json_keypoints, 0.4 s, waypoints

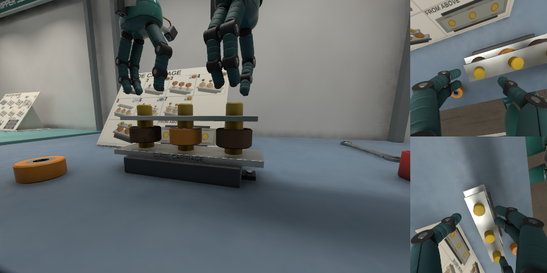R 426 44 154, -3 0 -100, -95 30 3, 59, tips 0 -40 145, 12 36 146, -12 36 146. L 428 215 160, 2 3 -100, -35 -94 -3, 66, tips 0 44 145, 12 -39 147, -12 -39 147. Base. Camera 182 25 101, 95 27 -14, 27 -96 0
{"right": {"points": [429.9, 43.9, 274.0, 463.7, 32.3, 152.8, 388.0, 55.8, 155.4], "thumb": [0.0, -40.2, 145.3], "index": [11.5, 36.2, 146.2], "middle": [-11.5, 36.2, 146.2]}, "left": {"points": [425.9, 211.8, 279.5, 413.0, 174.9, 158.1, 442.9, 255.7, 161.0], "thumb": [0.0, 43.9, 145.5], "index": [11.5, -39.4, 146.8], "middle": [-11.5, -39.4, 146.8]}, "base": [0.0, 0.0, 0.000]}

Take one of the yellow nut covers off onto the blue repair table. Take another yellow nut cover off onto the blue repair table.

{"right": {"points": [427.8, 44.2, 248.2, 456.2, 34.3, 127.1, 391.4, 54.4, 129.4], "thumb": [0.0, -33.7, 145.3], "index": [11.5, 29.9, 146.2], "middle": [-11.5, 29.5, 146.2]}, "left": {"points": [424.0, 212.5, 254.2, 413.7, 182.8, 133.0, 438.2, 249.2, 135.4], "thumb": [0.0, 35.5, 145.5], "index": [11.5, -31.0, 146.5], "middle": [-11.5, -31.0, 146.5]}}
